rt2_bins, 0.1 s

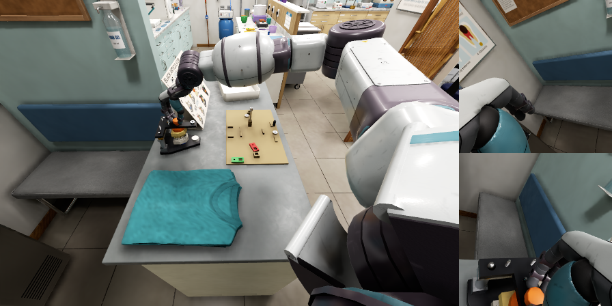R 764 -361 141, 0 0 -100, 99 17 -1, 22, tips 21 38 153, 34 79 154, 9 80 154. L 720 175 466, 1 0 -100, -100 0 -1, 119, tips 22 14 152, 30 -130 154, 6 -130 154. Base. Head -47 45. Camera 166 -59 573, 48 -51 -71, -73 -68 0

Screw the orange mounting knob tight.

0 128 129 128 130 127 101 241 128 128 128 128 128 128 128 128 128 128 128 128 128 128 128 0 128 128 128 128 128 128 128 128 128 128 128 128 128 128
